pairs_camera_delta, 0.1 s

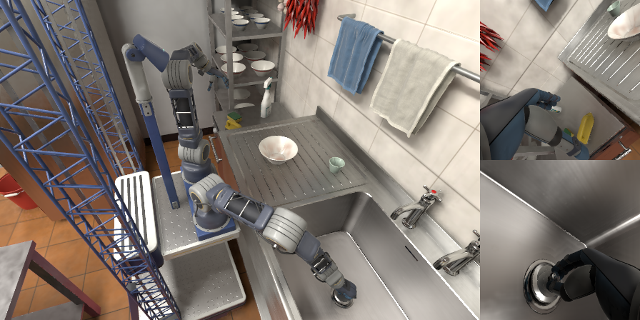R 418 537 1008, 6 75 66, 94 19 -29, 12, tips 13 28 104, 19 53 105, 5 52 105, -8 37 46. L -114 -377 1308, 1 74 68, -94 23 -24, 81, tips 13 10 103, 18 -89 104, 3 -89 105, -11 -90 102. Camera 1725, -1 -74 -68

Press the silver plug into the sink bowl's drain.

R: position x=+0 y=+2 z=+2 grip=-12 thumb thumb_x=+0 thumb_y=+20 thumb_z=-8 index index_x=-2 index_y=-13 index_z=-4 middle middle_x=+0 middle_y=-11 middle_z=-5 ring ring_x=+0 ring_y=+0 ring_z=+0 | L: position x=+0 y=+0 z=+0 rotation rx=+0.0 ry=+0.0 rz=-0.1
